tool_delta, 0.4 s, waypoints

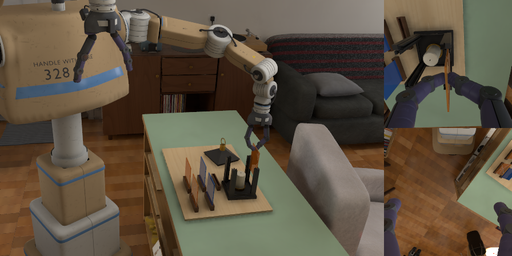R -195 332 927, -1 100 0, 72 0 69, 126, tips 0 -74 146, 0 74 147. L 288 737 1302, -3 99 -11, 99 5 16, 0, tips 0 5 145, 0 -7 145. Base. Camera 939, 3 46 89, 100 -6 0

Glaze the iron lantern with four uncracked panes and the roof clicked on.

R500500500 L505503559499500500500t500472480i500541467 B500500500
